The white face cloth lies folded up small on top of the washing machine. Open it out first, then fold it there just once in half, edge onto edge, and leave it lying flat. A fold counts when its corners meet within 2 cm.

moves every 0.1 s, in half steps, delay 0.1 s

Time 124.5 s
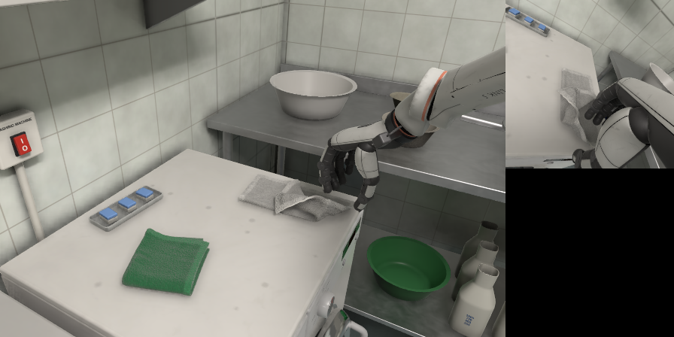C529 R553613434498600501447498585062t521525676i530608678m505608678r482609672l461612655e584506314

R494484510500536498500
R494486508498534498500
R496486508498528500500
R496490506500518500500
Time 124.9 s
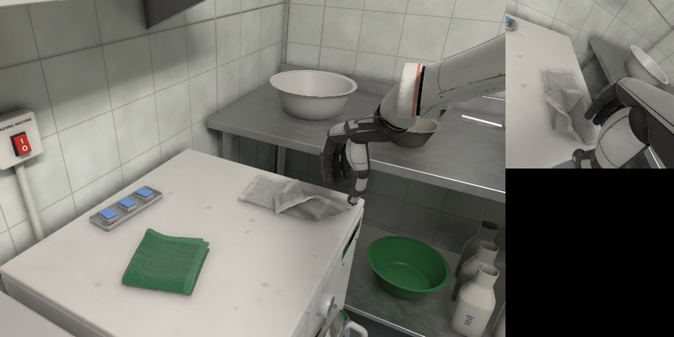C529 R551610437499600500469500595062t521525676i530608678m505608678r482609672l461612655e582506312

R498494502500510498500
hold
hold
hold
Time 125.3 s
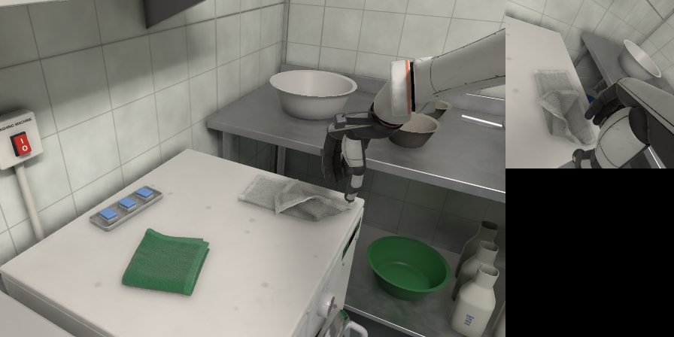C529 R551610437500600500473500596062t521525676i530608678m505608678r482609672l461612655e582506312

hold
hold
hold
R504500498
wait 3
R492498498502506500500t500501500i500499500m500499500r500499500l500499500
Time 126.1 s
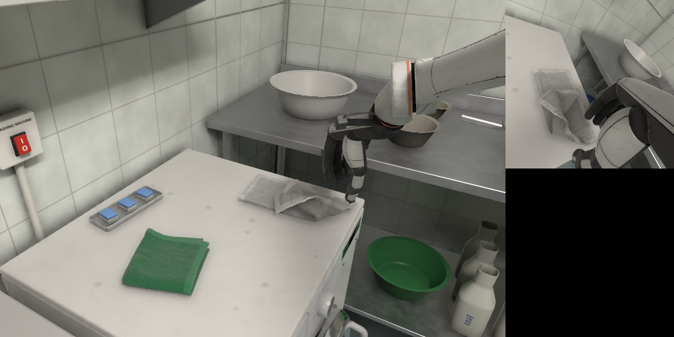C529 R551610437500600500473500596062t521525676i530608678m505608678r482609672l461612655e582506312

R480498498504512500500
R468500498504516500500
R460500500504520500500
R456500500506524500500
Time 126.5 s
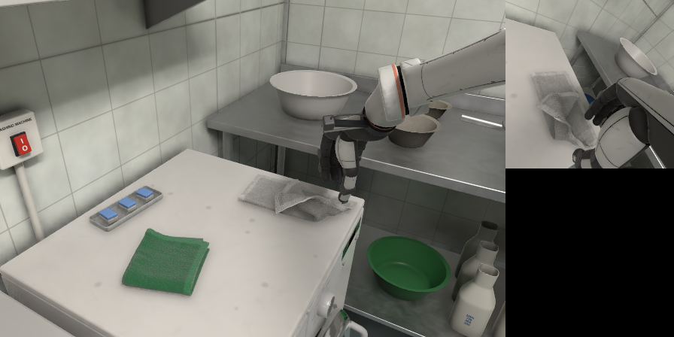C529 R546610437500600502483498599060t521526676i530607678m505607678r482608672l461611655e580506312

R456500498506524500500
R454502498506524502500
R450502498506528502500
R444502500508530500500
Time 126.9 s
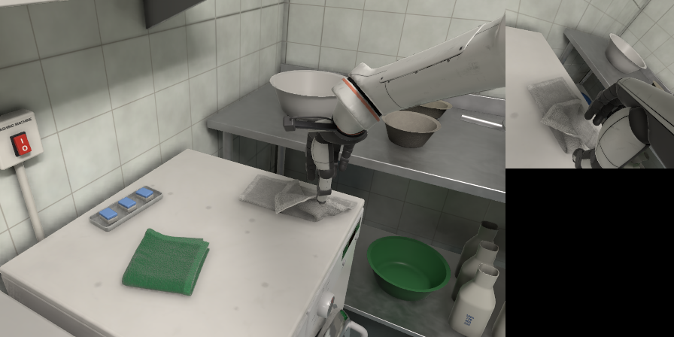C529 R536611437500600506503494600060t521526676i530607678m505607678r482608672l461611655e576506313

R452500500508526500500
R468500500504518500500
R484498498502510500500
hold
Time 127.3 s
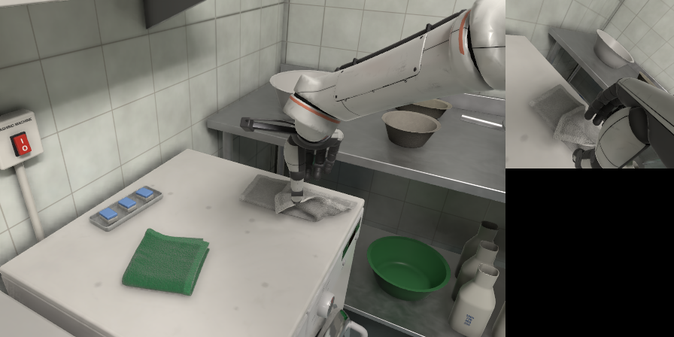C529 R527611438502599510520490597060t521526676i530607678m505607678r482608672l461611655e571508316

hold
R504498500
hold
hold
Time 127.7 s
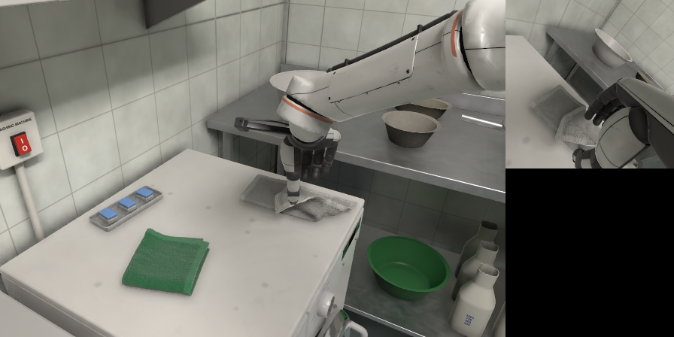C529 R527611438502599510520489597060t521526676i530607678m505607678r482608672l461611655e571508316

hold
hold
R498518502t500503500i500497500m500496500r500497500l500498500
R492538504t500505500i500496500m500495500r500495500l500496500
R490550506i500496500m500495500l500496500
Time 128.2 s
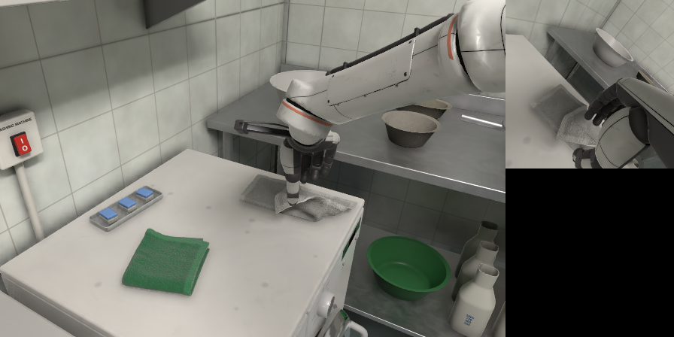C529 R526615439502599510520490597055t521528676i530605678m505604678r482605672l461609655e570509318

R492550504t500504500i500496500m500495500r500496500l500496500
R496538502t500504500i500496500m500495500r500496500l500496500
R500522498i500496500m500495500r500496500l500496500
Rt500504500i500496500m500495500r500496500l500496500
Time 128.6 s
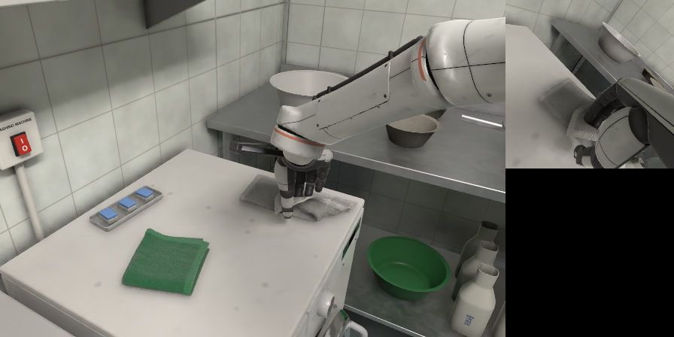C529 R524624440502599510520490597045t522533677i530600678m505598678r482600672l461604655e567511323

R502500496t500504500i500496500m500495500r500496500l500495500
Rt500504500i500496500m500495500r500496500l500495500
R500498496t500504500i500496500m500495500r500496500l500495500
R500498496t500504500i500496500m500495500r500496500l500495500
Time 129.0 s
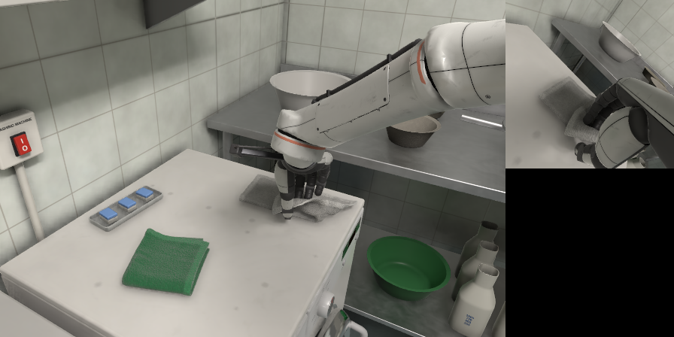C529 R524624439502599510520489597033t522538677i530594678m506591678r482594672l461597655e567511323

R502498494t500504500i500496500m500495500r500496500l500495500
Rt500504500i500496500m500495500r500496500l500495500
R502498496t500505500i500496500m500495500r500496500l500494500
R500498496i500496500m500495500r500496500l500494500
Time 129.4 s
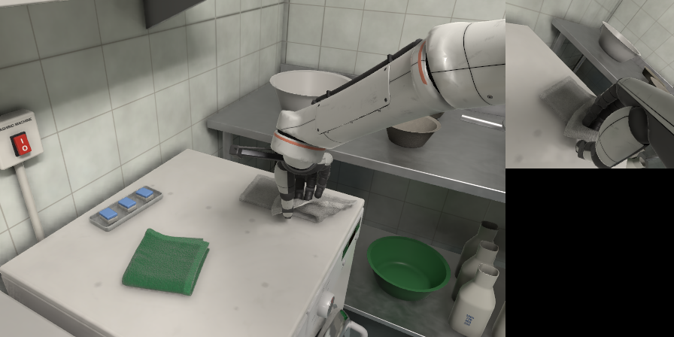C529 R524624439502599510520489597024t522542677i530590678m506585678r482590672l461591655e567511322

Rt499504500i500496500m500494500r500496500l500494500
R502498496t499505500i500496500m500494500r500496500l500494500
R502498496i500496500m500494500r500496500l500494500
Rt500505500i500496500m500494500r500496500l500494500
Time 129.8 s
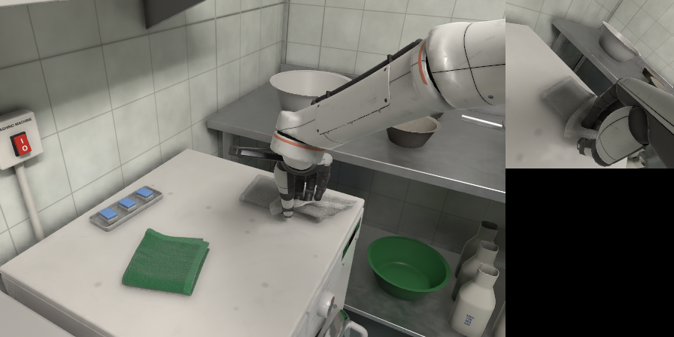C529 R524624438502599510520489597013t521548677i530585678m506578678r482585672l460583655e567511322

R500498496t500505500i500495500m500494500r500496500l500494500
Rt500505500i500495500m500494499r500496500l501494500
R502498496t500505500i500495500m500495499r500496500l501494500
Rt500506500i500495500r500496500l500495500
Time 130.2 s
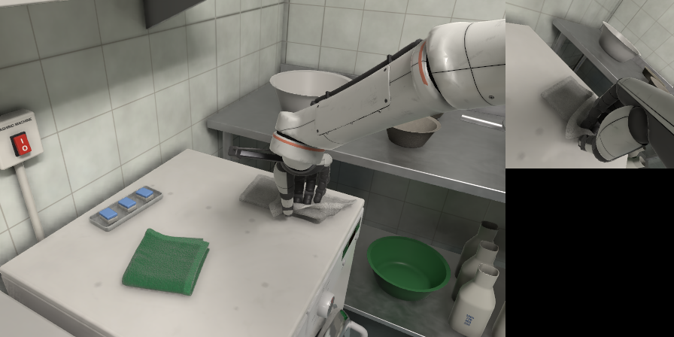C529 R524624438502599510520489597003t521552677i530579678m505572678r482580672l461576655e567510322

Rt500507500i500495500r500496500
Rt500508499i500494500r500496500
Rt500503499i500493499r500495500
Rt500507498r500495500
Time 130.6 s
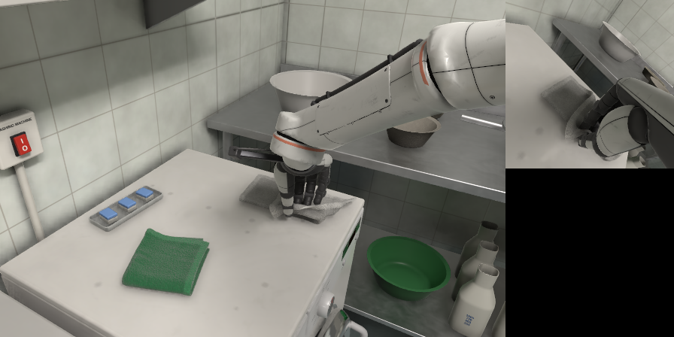C529 R524624437502599510520489597001t521553678i530576679m505573679r482575672l460573655e567510321

Rt502520494i499490496m501494497r500495500
Rt503533488i498485493m501491495
Rt505542482i498479491m501488494
hold
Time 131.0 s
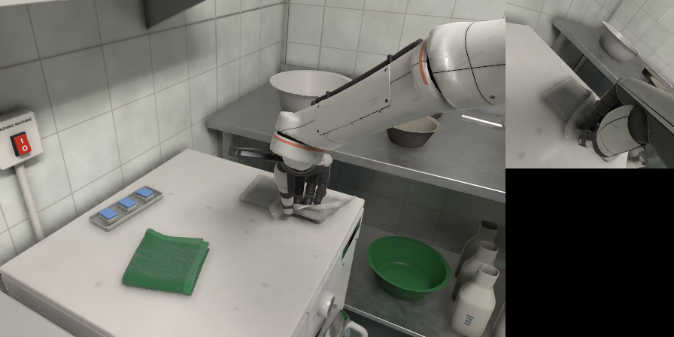C529 R524624437502599510520489597000t521555678i530577679m505572679r482570673l460573655e567510322

Rt504539483
Ri496479491
hold
R504492498500498500500
R506484496500494500500
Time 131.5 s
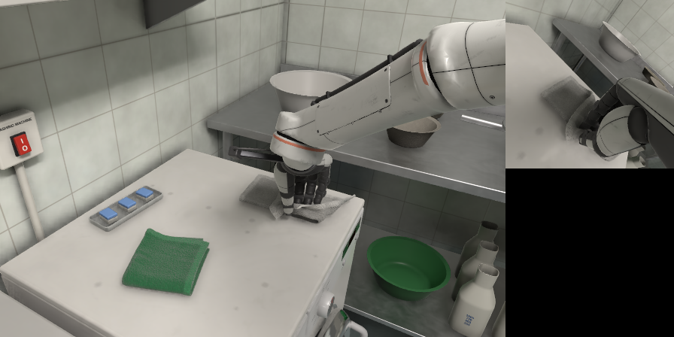C529 R524624437502599510520489597000t521557677i529577679m505571678r482570672l460573655e567510321

R514470492500486500500i499478491
R522452488500476500500
R526446484500472502500
R528448482500468502500
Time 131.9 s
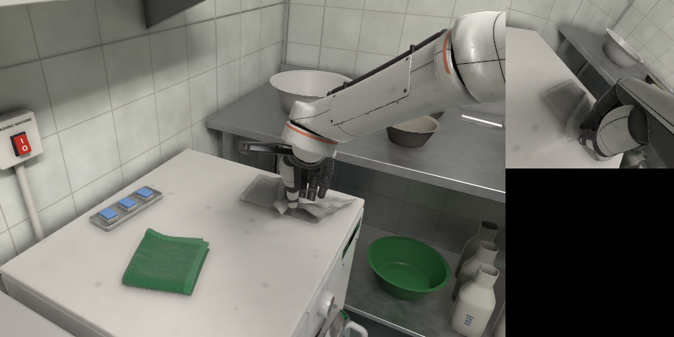C529 R527617436501599511507489599000t521557677i530577679m505571678r482570672l460573655e574507314

R530460480500468500500
R528470480500472500500
R526476480498474500500
R524480482498476500500
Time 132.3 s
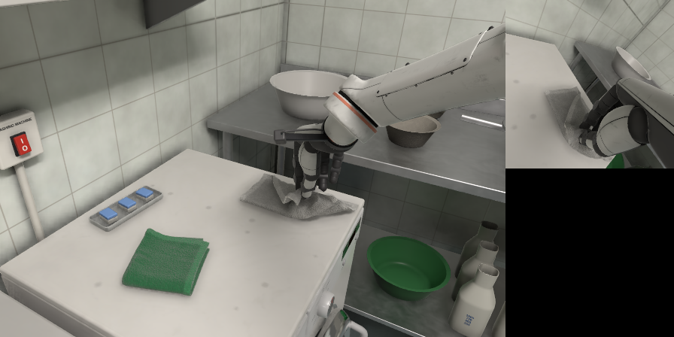C529 R532609432498599511484489598000t522557677i530577679m505571678r482570672l460573655e580504305

R522482484500478500500
R520484486500480500500
R516486488500484500500
R510490492498490500500
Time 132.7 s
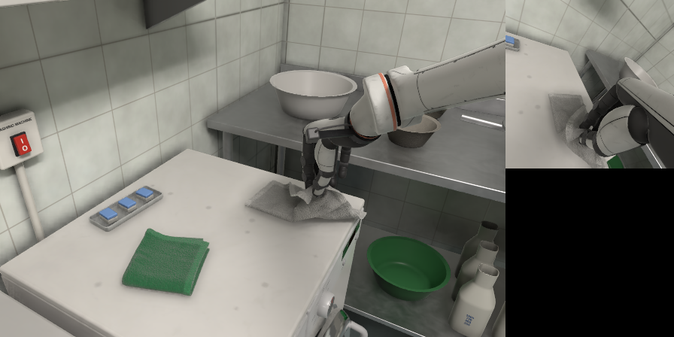C529 R537605429497599511468489594000t522557677i530577679m505571678r482570672l460573655e583504301

R506496496
R502498498
hold
hold
hold
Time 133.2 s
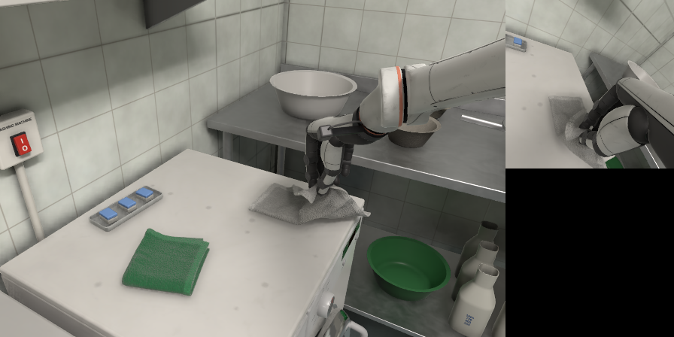C529 R538605428497599510466490593000t522557677i530577679m505571678r482570672l460573655e583504301

hold
R500498498
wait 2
R500492502500496504500
R498484508498492506500
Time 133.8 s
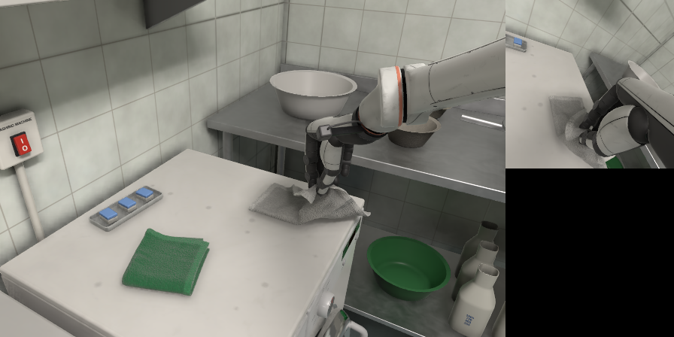C529 R537604428496599509465490593000t522557677i530577679m505571678r482570672l460573655e583504301

R496472516496488510500
R490460524494482514500
R488452528494478518500
R488450530492476520500
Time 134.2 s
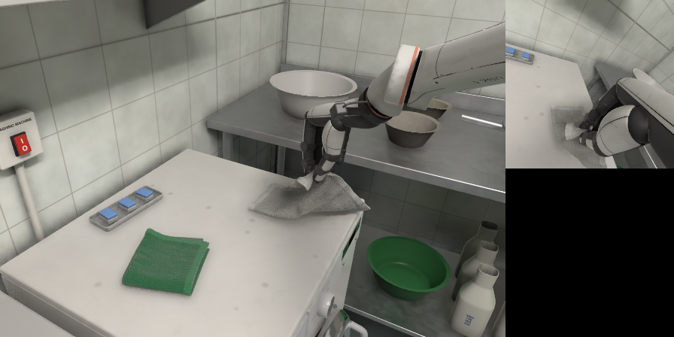C529 R534596433485599505454489588000t522557677i530577679m505571678r482570672l460573655e583504306

R488448532492476520500
R486450534494476520500m502490495
R484452538494478518500
R482454540492480516500
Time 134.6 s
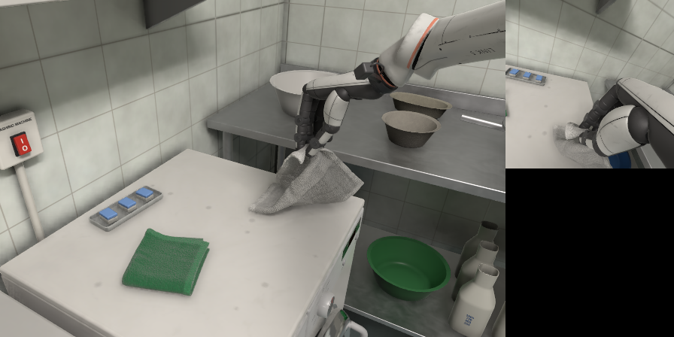C529 R530585440472596496441486579000t522557677i530578679m505571678r482570672l460573655e583508319

R478456542492482514500
R478458544494484512500
R476458546494484510500
R476458544494484510500
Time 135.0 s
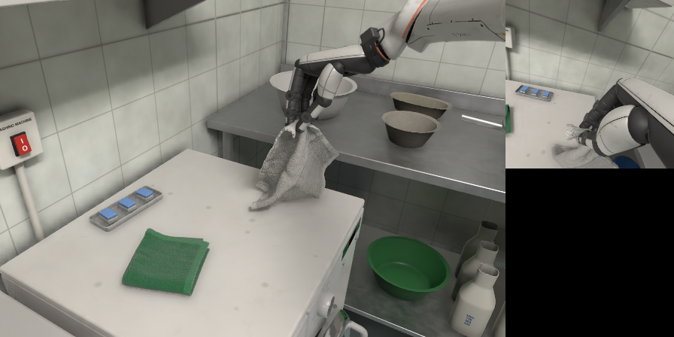C529 R524575451465592485430485570000t523557677i530578679m506571678r482570672l460573655e582515336

R478460542494484512500
R480462540496484510500
R486472528498490508500
R490482514498494506500
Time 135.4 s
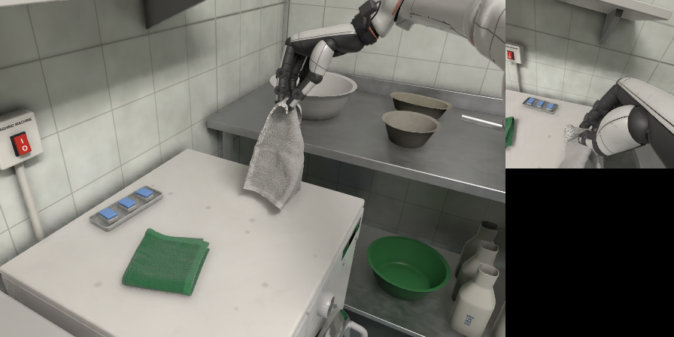C529 R520568458462590478425483563000t523557677i530578679m506570678r482570672l460573655e581527351

R498490504
hold
hold
hold
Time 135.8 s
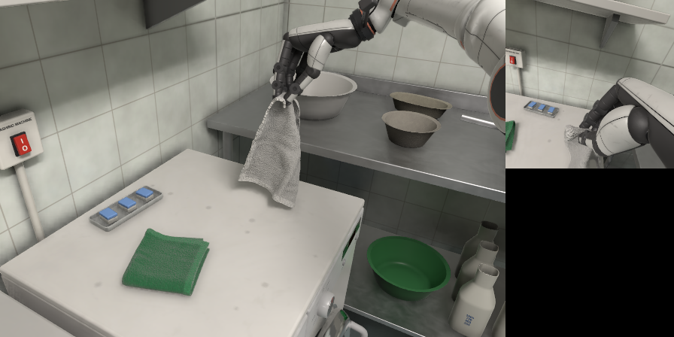C529 R519567459461589478424483563000t523557677i530578679m506570678r482570672l460573655e581528353

hold
hold
hold
hold
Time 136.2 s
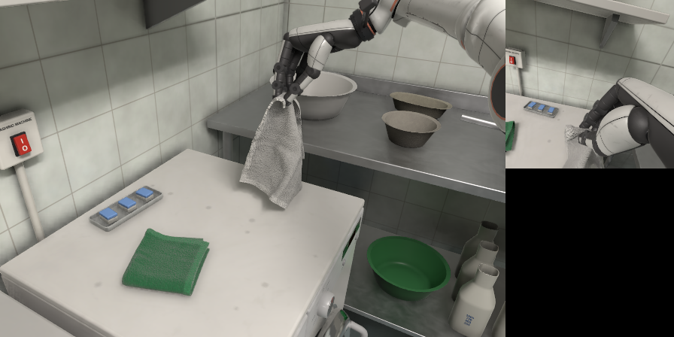C529 R519567459461589478424483563000t523557677i530578679m506570678r482570672l460573655e581528353

hold
hold
hold
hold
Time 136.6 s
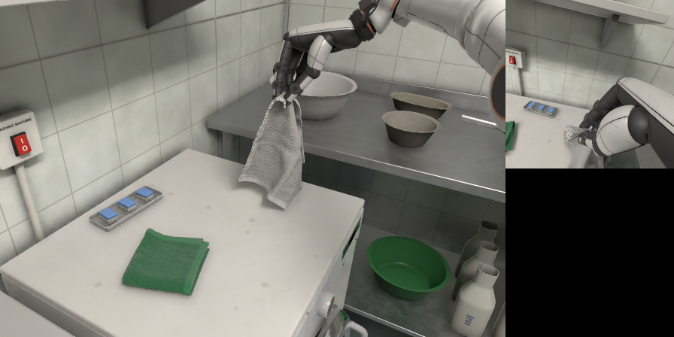C529 R519567459461589478424483563000t523557677i530578679m506570678r482570672l460573655e581528353

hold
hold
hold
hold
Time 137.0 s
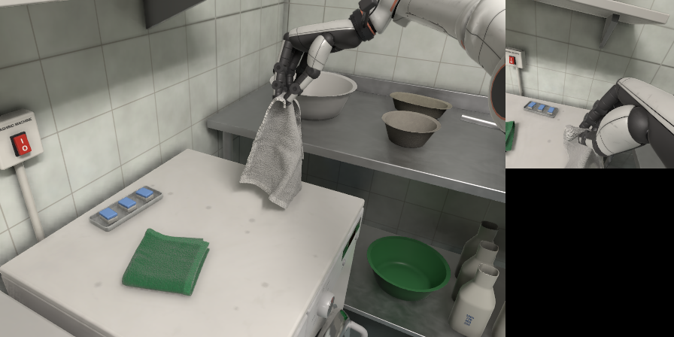C529 R519567459461589478424483563000t523557677i530578679m506570678r482570672l460573655e581528353

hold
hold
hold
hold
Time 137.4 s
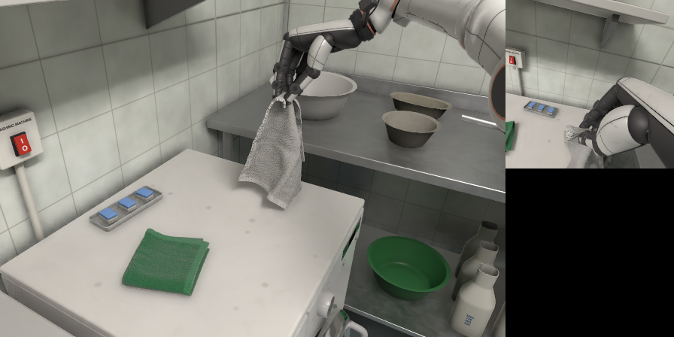C529 R519567459461589478424483563000t523557677i530578679m506570678r482570672l460573655e581528353

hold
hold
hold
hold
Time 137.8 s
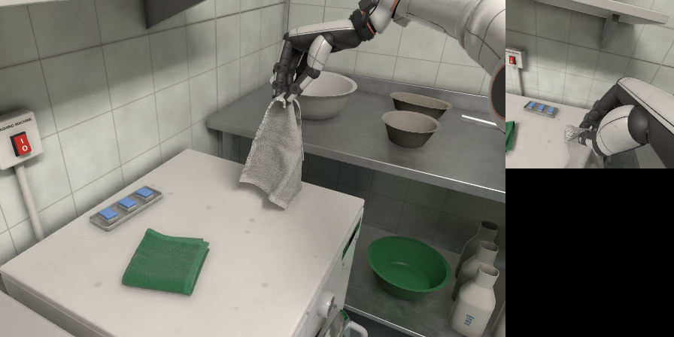C529 R519567459461589478424483563000t523557677i530578679m506570678r482570672l460573655e581528353

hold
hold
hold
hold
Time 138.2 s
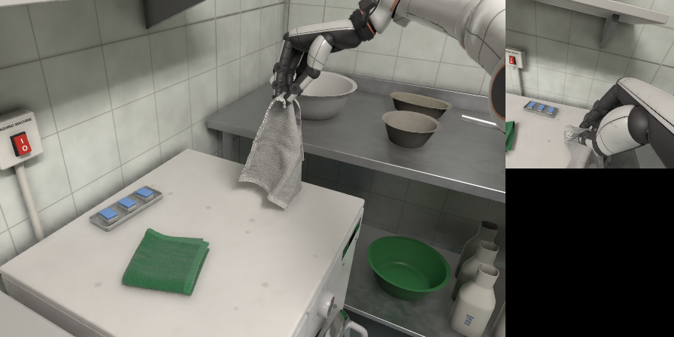C529 R519567459461589478424483563000t523557677i530578679m506570678r482570672l460573655e581528353

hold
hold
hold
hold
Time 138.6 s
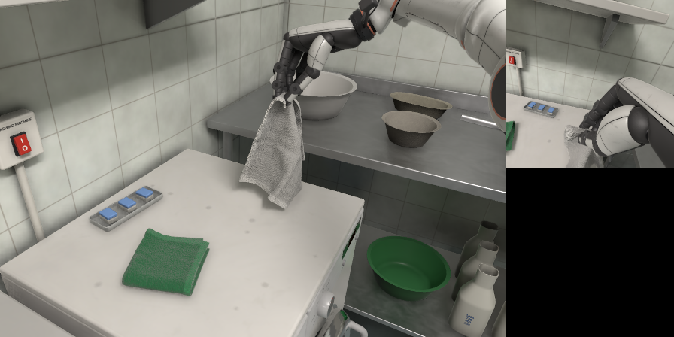C529 R519567459461589478424483563000t523557677i530578679m506570678r482570672l460573655e581528353

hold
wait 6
R498492502500502500500
R496482508502506500500
R492470514504512500500
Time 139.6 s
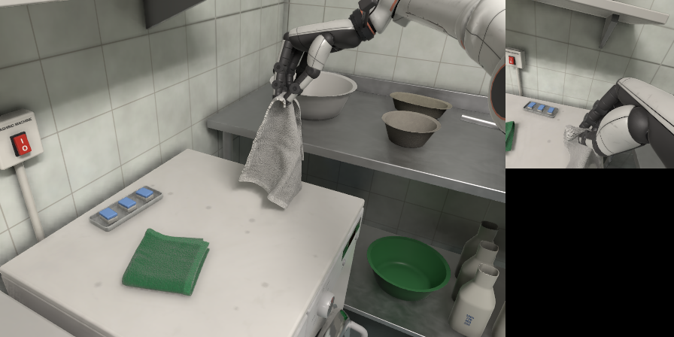C529 R519566459461589478425483564000t523557677i530578679m506570678r482570672l460573655e580528353

R488460522506518500500
R484456528508522500500
R482458532510524498500
R478466534508524498500
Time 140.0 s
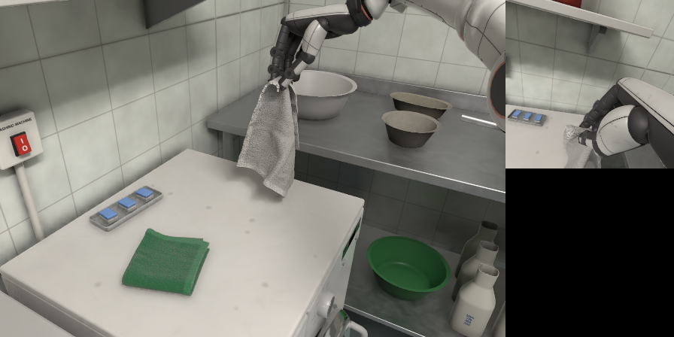C529 R515557467459591489436480574000t523557677i530578679m506571678r482570672l460573655e578527351

R476474538508524500500
R474480542508524500500
R476484540506522500500
R482488528506518500500
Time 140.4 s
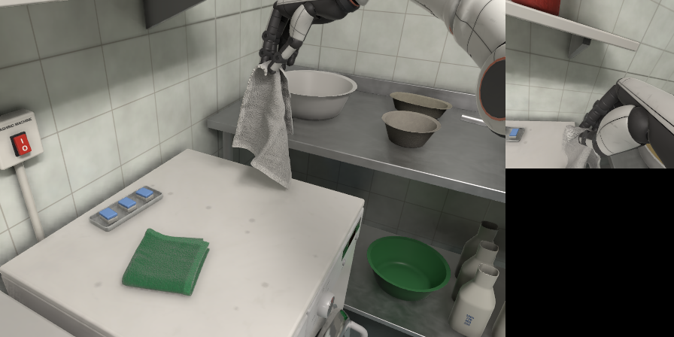C529 R510553475459591499448478582000t522557677i530578679m506571678r482570672l460573655e575528353

R490492518506512500500
R496494506
hold
R500498498
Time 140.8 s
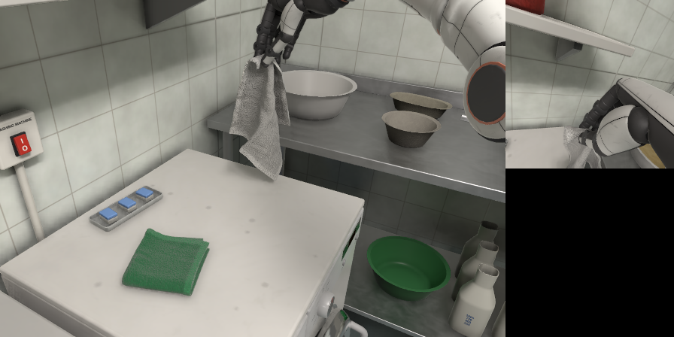C529 R508552479459591504454476585000t522557677i530578679m506571678r482570672l460573655e573528352

hold
hold
hold
hold
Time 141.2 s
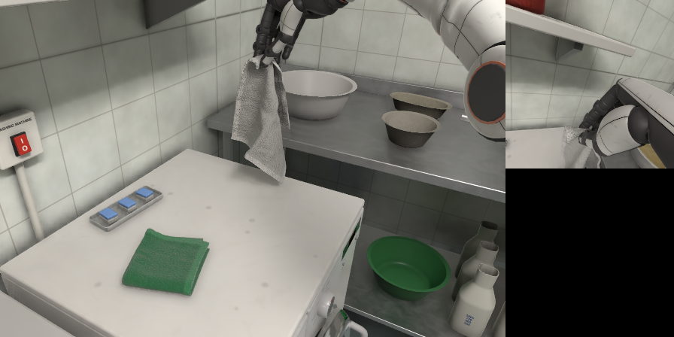C529 R508552479459591504454475585000t522557677i530578679m506571678r482570672l460573655e573528352

hold
hold
hold
hold
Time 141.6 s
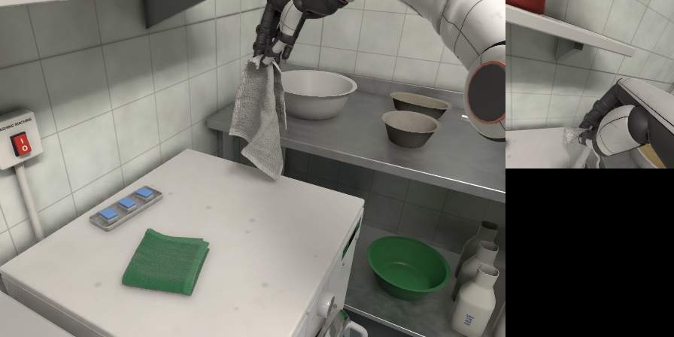C529 R508552479459591504454475585000t522557677i530578679m506571678r482570672l460573655e573528352

hold
hold
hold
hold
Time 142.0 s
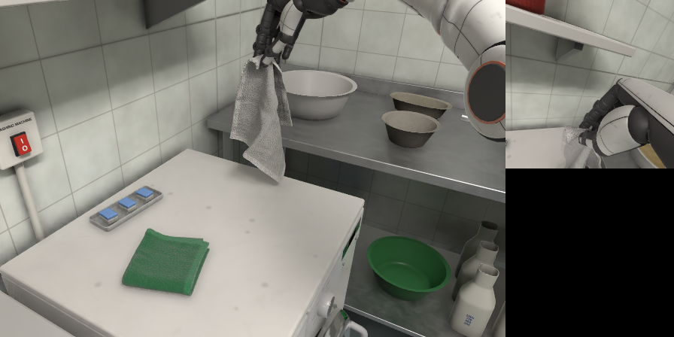C529 R508552479459591504454475585000t522557677i530578679m506571678r482570672l460573655e573528352

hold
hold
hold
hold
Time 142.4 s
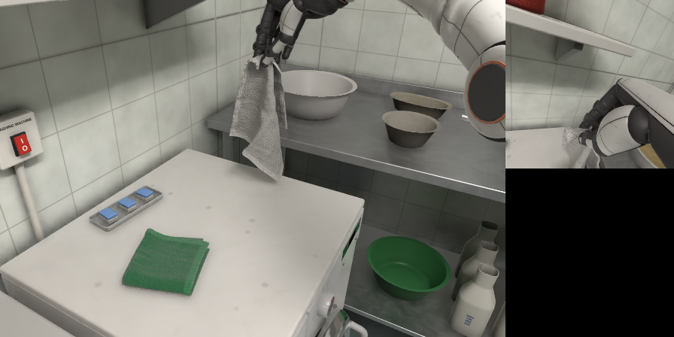C529 R508552479459591504454475585000t522557677i530578679m506571678r482570672l460573655e573528352

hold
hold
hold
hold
